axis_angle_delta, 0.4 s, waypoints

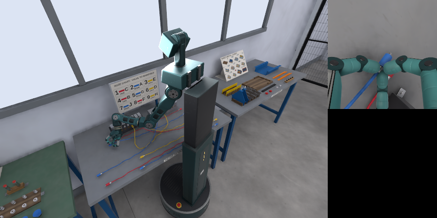R 454 373 39, 29 48 -83, 96 -8 28, 7, tips 0 -13 135, 10 6 134, -9 5 136. Base. Camera -491 653 1030, 57 -55 -62, -73 -68 -8

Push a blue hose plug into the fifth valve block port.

position: -1.3 -5.5 2.6; rotation: 0.11 -0.08 -0.99 24.3; gripper: 0.0; thumb: 0.0 0.2 -0.1; index: -0.1 -0.1 -0.1; middle: 0.3 -0.3 -0.3
base: 0.0 0.0 0.0
